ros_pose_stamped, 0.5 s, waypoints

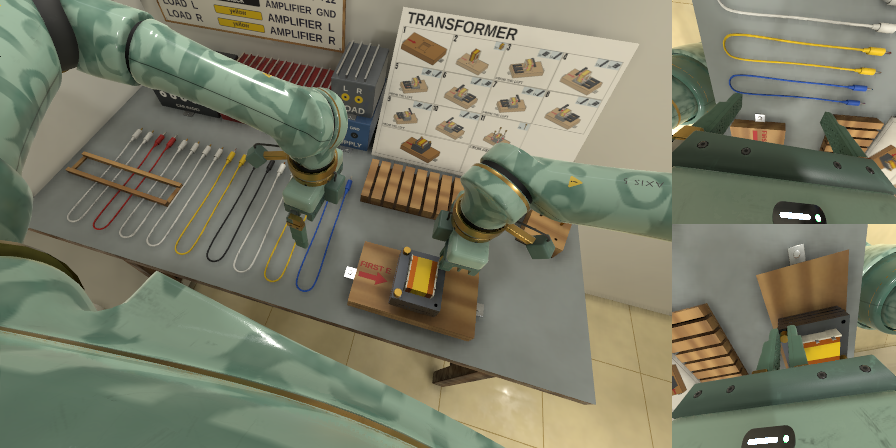R 407 -49 85, 0 1 -100, -99 -14 0, 12. L 382 185 106, 0 0 -100, 100 1 0, 110. Base. Head 25 60. Camera 128 29 576, 46 22 -86, 43 -90 0
right_pose: {position: {x: 0.4067, y: -0.0489, z: 0.0853}, orientation: {x: -0.755, y: 0.656, z: 0.003, w: 0.001}}
right_gripper: {position: 0.0118}
left_pose: {position: {x: 0.3818, y: 0.1854, z: 0.1060}, orientation: {x: -0.703, y: -0.711, z: -0.002, w: 0.002}}
left_gripper: {position: 0.1100}
base: {forward: 0.0000, left: 0.0000, turn_left: 0.000}
head: {pan: 0.442, tilt: 1.039}

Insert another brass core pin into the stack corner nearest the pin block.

right_pose: {position: {x: 0.4071, y: -0.0491, z: 0.0830}, orientation: {x: -0.753, y: 0.658, z: 0.001, w: 0.000}}
right_gripper: {position: 0.0238}
left_pose: {position: {x: 0.3815, y: 0.1853, z: 0.1062}, orientation: {x: -0.702, y: -0.712, z: -0.002, w: 0.002}}
base: {forward: -0.0001, left: 0.0001, turn_left: 0.000}
head: {pan: 0.444, tilt: 1.037}
